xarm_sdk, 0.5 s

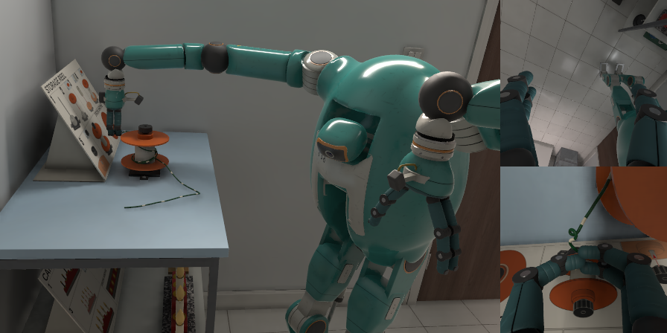R 509 -589 81, 0 -1 -100, 41 91 -1, 0, tips 0 -7 129, 12 2 130, -12 2 130. L 314 364 192, 1 0 -100, 0 -100 0, 126, tips 0 75 145, 12 -74 147, -12 -74 147. Base. Camera 897 756 554, -52 -77 -37, -85 52 9
right.set_servo_cartesian([508.8, -589.0, 81.0, -179.6, -0.1, 155.9])
right.set_gripper_position(0)
right.move_thumb(0.0, -6.7, 129.4)
right.move_index(11.5, 2.0, 129.9)
right.move_middle(-11.5, 2.3, 130.4)
left.set_servo_cartesian([314.1, 363.9, 192.5, -179.9, -0.5, 0.0])
left.set_gripper_position(850)
left.move_thumb(0.0, 75.2, 145.4)
left.move_index(11.5, -74.1, 146.5)
left.move_middle(-11.5, -74.1, 146.5)
base.move(0.0, 0.0, 0.0)

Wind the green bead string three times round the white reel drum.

right.set_servo_cartesian([508.2, -592.5, 84.1, -179.6, -0.1, 155.9])
right.move_thumb(0.0, 8.3, 117.4)
right.move_index(11.5, -9.6, 121.8)
right.move_middle(-11.5, -9.9, 122.3)
left.set_servo_cartesian([314.2, 363.7, 192.1, -179.9, -0.5, 0.0])
base.move(0.0, 0.1, 0.0)
